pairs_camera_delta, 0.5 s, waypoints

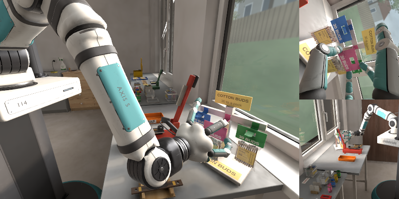R 195 98 430, 78 -13 61, 61 -6 -79, 68, tips 0 -42 147, 98 -32 141, 22 32 146, -27 37 147, -98 -32 140. Base. Camera 386, -2 -95 -32

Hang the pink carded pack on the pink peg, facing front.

position x=+5 y=-2 z=+5 rotation rx=+0.2 ry=+0.3 rz=-0.5 grip=-15 thumb thumb_x=+0 thumb_y=+5 thumb_z=-1 index index_x=+0 index_y=+0 index_z=+0 middle middle_x=-1 middle_y=+0 middle_z=+0 ring ring_x=+4 ring_y=-7 ring_z=-2 little little_x=+0 little_y=+0 little_z=+0
